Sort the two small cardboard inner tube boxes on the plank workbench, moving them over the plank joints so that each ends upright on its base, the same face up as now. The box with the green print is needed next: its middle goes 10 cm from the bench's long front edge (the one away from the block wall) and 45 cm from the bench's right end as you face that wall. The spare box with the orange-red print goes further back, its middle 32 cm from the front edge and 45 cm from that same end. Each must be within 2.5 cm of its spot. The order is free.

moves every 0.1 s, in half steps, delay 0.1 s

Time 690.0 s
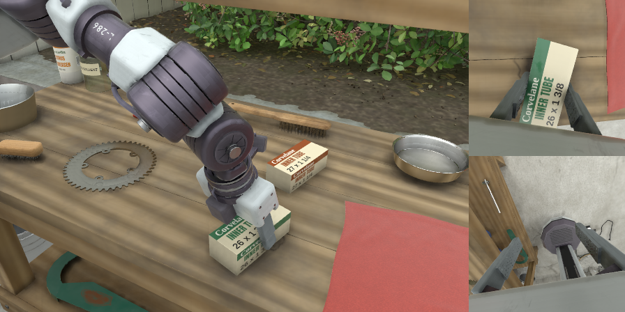C532 R444587281500600500454499411104e379493266 L511610360523594525573500431058e445520371

hold
L497496500
hold
hold
hold
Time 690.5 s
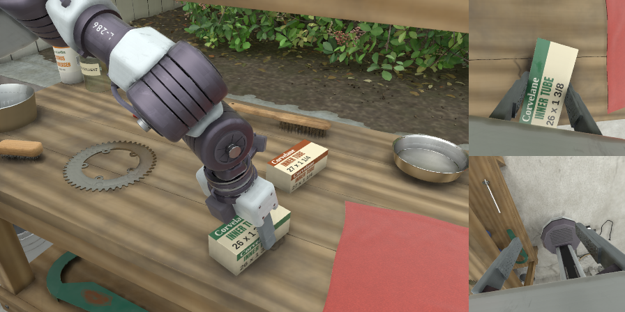C532 R444587281500600500454499411104e379493266 L511610360523594524573500431062e445520371

hold
hold
hold
L497496500
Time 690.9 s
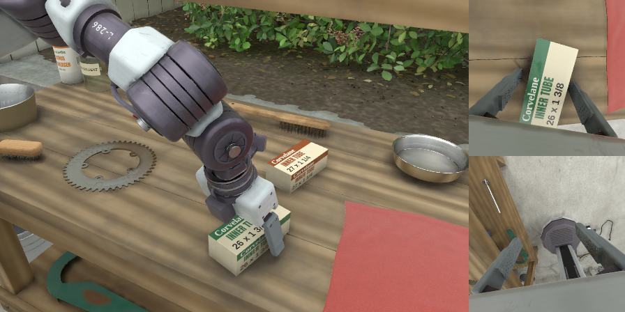C532 R444587281500600500454499411104e379493266 L511610360523594525573500431090e445520371

L497484500
L497466500
L497446500e494484495
L496432498500502500500e495484496
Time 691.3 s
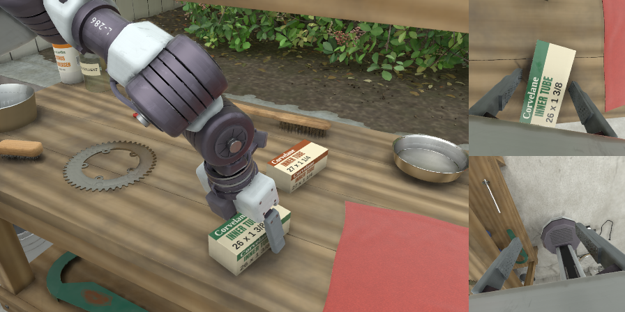C532 R444587281499600500454499411104e379493266 L511607360523594525573500431090e444518371

L495432496497506502500e495486496
L495436496493510508500e495488494
L495440496490514510500e500496493
L495442496491514512500e505506486
